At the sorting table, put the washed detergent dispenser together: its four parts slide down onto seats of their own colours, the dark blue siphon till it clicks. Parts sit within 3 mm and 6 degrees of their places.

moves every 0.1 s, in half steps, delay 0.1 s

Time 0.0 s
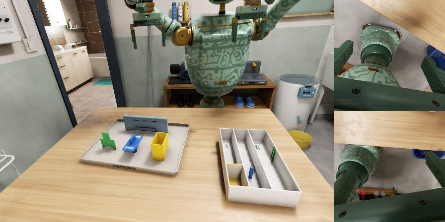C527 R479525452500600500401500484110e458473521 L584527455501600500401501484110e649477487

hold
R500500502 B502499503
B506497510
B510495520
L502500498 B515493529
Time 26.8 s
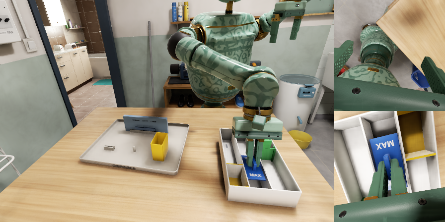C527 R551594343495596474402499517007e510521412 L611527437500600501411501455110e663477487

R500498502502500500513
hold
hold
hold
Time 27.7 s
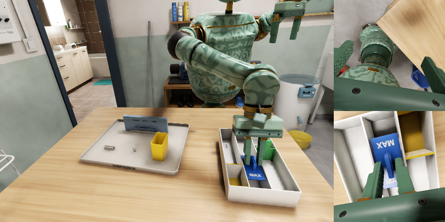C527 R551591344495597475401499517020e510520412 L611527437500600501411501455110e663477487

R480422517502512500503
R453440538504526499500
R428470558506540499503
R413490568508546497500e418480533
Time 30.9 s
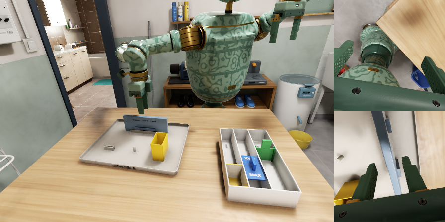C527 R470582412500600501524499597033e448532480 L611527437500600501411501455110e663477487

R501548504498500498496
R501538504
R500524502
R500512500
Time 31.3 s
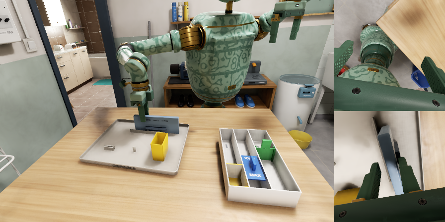C527 R470591412501600501524499597030e447533481 L611527437500600501411501455110e663477487

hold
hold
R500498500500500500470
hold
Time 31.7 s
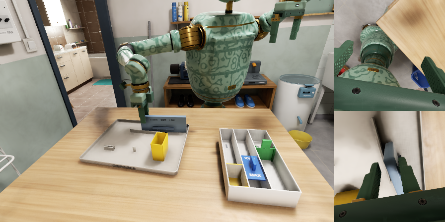C527 R470592412500600501524499597022e447533481 L611527437500600501411501455110e663477487

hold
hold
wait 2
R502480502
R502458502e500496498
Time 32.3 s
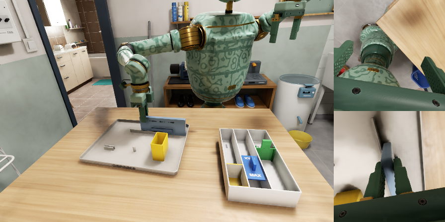C527 R470592412500600501524499597015e448533481 L611527437500600501411501455110e663477487

R502434502500498500500
R506416499500492500500e497462492 Le500500500
R526418496502472500500e499450480
R547432491502452502500
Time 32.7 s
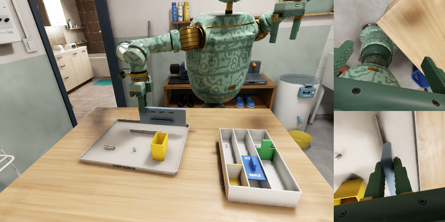C527 R471579412500600500522500598015e447529481 L611527437500600501411501455110e663477487

R561458486500442500500
R565480486500438500500
R563494488500438500500
R563498488500438498500
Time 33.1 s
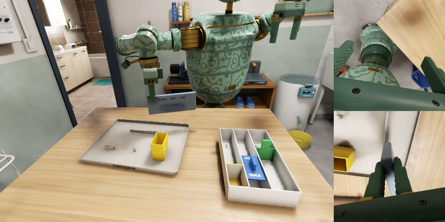C527 R482569409500600501481499598015e448524472 L611527437500600501411501455110e663477487

R563498488500438498500e513506453
R563498488500438498500
R563498486500438498500
R563498488502438498500
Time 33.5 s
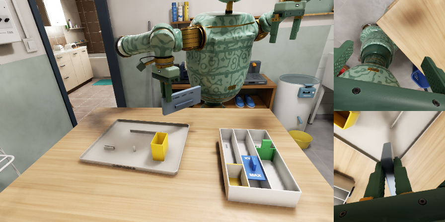C527 R496569406500600501439500579015e451524462 L611527437500600501411501455110e663477487

R563498488500438500500
R561498488500438500500
R561498488500438498500
R563498488500438498500
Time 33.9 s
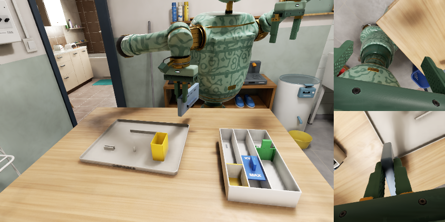C527 R509569403500600501409499542015e456523451 L611527437500600501411501455110e663477487

R563498488500438498500
R563498488502438500500
R561498486500438500500e537486452
R561500486500436498500e542488455
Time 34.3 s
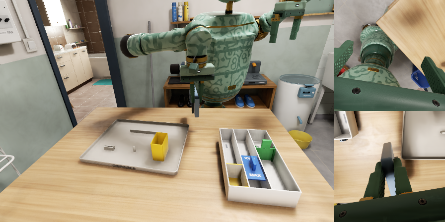C527 R523569400500600502400500496015e463522440 L611527437501600501411501455110e663477487

R561498488500436498500
R563498490500438500500
R563498488500438500500
R563498488500438500500
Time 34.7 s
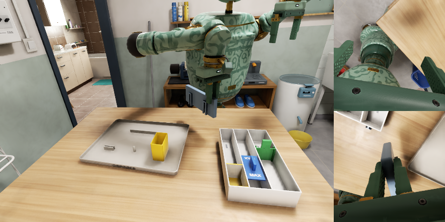C527 R538569397499600502416500445015e476520428 L611527437501600501411501455110e663477487

R561498488500438500500
R561498486500438500500
R559500489500440500500
R557504489500444498500
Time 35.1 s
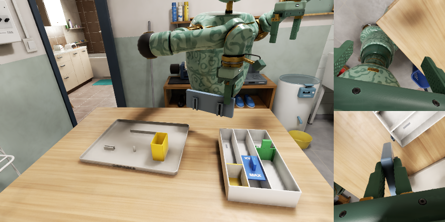C527 R550569394499600502446501416015e484520422 L611527437501600501411501455110e663477487

R547516491500452498500
R535524492498462500500
R520528497498478500500
R508524501
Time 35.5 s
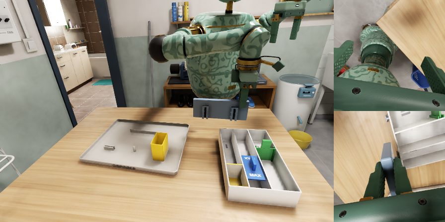C527 R560573392498600502480501402015e494523417 L611527437500600501411501455110e663477487

R500512500
hold
hold
R500498502
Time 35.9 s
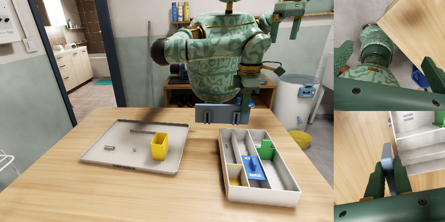C527 R561576391499600501483501402015e494525417 L611527437500600501411501455110e663477487

R502498502
R514498500
R530498495
R547498493500498502500
R559500491
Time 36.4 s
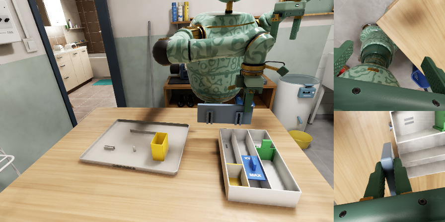C527 R565576391498600501483501402015e500525414 L611527437500600501411501455110e663477487

R560502493
R550504494
R536504496
R522504497
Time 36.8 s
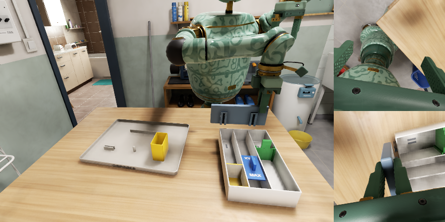C527 R576577389498600502483501401015e509526412 L611527437500600501411501455110e663477487

R510502498
hold
hold
hold
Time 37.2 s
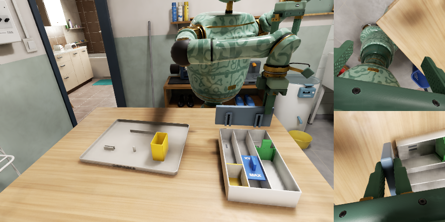C527 R579578388498600501483501401015e512526412 L611527437500600501411501455110e663477487

R500500502500500502500
R500504500
R500508500
R500510500
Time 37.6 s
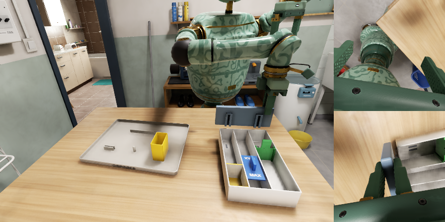C527 R579578388497600501483501401015e513526411 L611527437500600501411501455110e663477487

R498508502
R498508502
R500510500
R500510500
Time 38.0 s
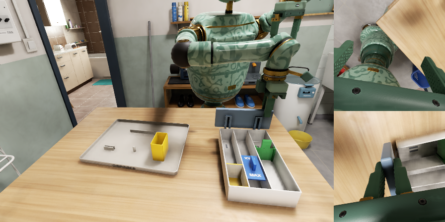C527 R579581388497600501483501401015e512528412 L611527437500600501411501455110e663477487

R500508502
R498510502
R498514500
R498514500
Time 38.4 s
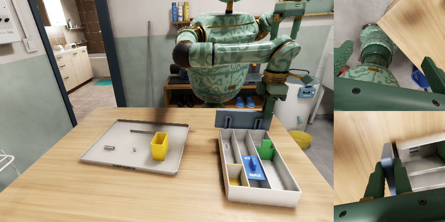C527 R579583388497600501483500401015e513528411 L611527437500600501411501455110e663477487

R500510502
R500508502
R500508502
R500508502
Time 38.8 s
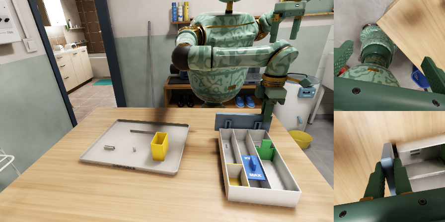C527 R579586388497600501484501401015e513530412 L611527437500600501411501455110e663477487

R500508502
R500508502
R500508502
R498510502
